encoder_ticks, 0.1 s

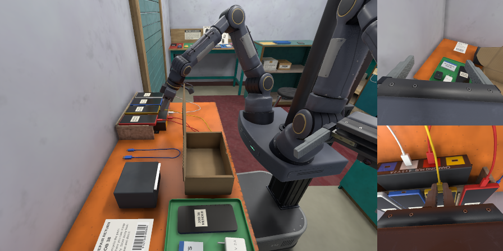R joints -18 32 -5 96 -42 38 48, 571 -153 90, 44 -6 -89, 14 99 0, 11. L joints 78 -29 2 127 81 54 66, 302 474 277, 91 25 -33, 25 -97 -5, 110. Torso joints 433. Base. Camera 549 620 487, -11 -83 -55, -99 14 -1
1846,2408,1986,3143,1565,2477,2594,11,2931,1716,2070,3497,2966,2665,2800,110,433,0,0,2048

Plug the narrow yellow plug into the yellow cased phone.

1839,2402,1980,3155,1554,2467,2607,0,2931,1716,2070,3497,2966,2666,2800,110,433,0,0,2048
